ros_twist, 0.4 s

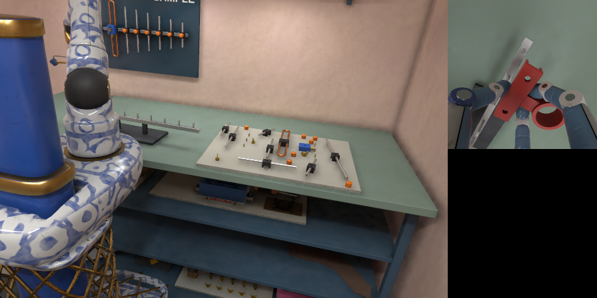R 452 324 140, -2 0 -100, 100 -7 -2, 20, tips 0 -26 147, 14 7 145, -11 7 145. Base. Camera -657 -537 500, 89 20 -41, 25 -97 6

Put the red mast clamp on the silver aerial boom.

twist: {linear: {x: -0.029, y: 0.035, z: -0.090}, angular: {x: -0.03, y: 0.11, z: 0.04}}
gripper: {position: 0.005}
thumb: {thumb_x: 0.000, thumb_y: 0.000, thumb_z: 0.000}
index: {index_x: 0.000, index_y: 0.000, index_z: 0.000}
middle: {middle_x: 0.000, middle_y: 0.000, middle_z: 0.000}
cmd_vel: {linear: {x: 0.000, y: 0.000}, angular: {z: 0.000}}
